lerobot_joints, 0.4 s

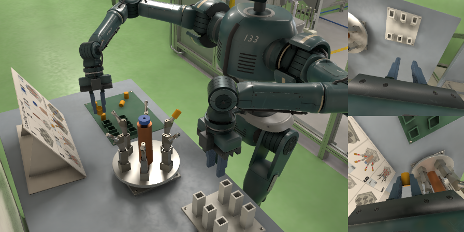R joints 103 56 -116 93 -67 56 -43, 516 -251 180, 14 38 -91, -94 34 0, 20. L joints 116 55 -109 97 -75 91 33, 471 299 293, 0 1 -100, 11 99 1, 31. Torso joints 457. Base. Camera 945 751 895, -50 -65 -57, -80 60 1
{"right_j1.pos": 103.0, "right_j2.pos": 56.3, "right_j3.pos": -115.5, "right_j4.pos": 92.8, "right_j5.pos": -66.9, "right_j6.pos": 56.1, "right_j7.pos": -42.8, "right_grip.pos": 19, "left_j1.pos": 116.3, "left_j2.pos": 54.8, "left_j3.pos": -109.4, "left_j4.pos": 96.6, "left_j5.pos": -75.4, "left_j6.pos": 91.3, "left_j7.pos": 32.8, "left_grip.pos": 28, "t1.pos": 456.6, "forward.pos": 0.0, "left.pos": 0.0, "turn_left.pos": 0.0}

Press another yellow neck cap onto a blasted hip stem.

{"right_j1.pos": 107.6, "right_j2.pos": 39.5, "right_j3.pos": -114.4, "right_j4.pos": 88.6, "right_j5.pos": -69.5, "right_j6.pos": 61.5, "right_j7.pos": -22.8, "right_grip.pos": 0, "left_j1.pos": 116.3, "left_j2.pos": 54.9, "left_j3.pos": -109.4, "left_j4.pos": 96.6, "left_j5.pos": -75.4, "left_j6.pos": 91.2, "left_j7.pos": 32.8, "left_grip.pos": 28, "t1.pos": 456.8, "forward.pos": 0.1, "left.pos": 0.0, "turn_left.pos": 0.0}
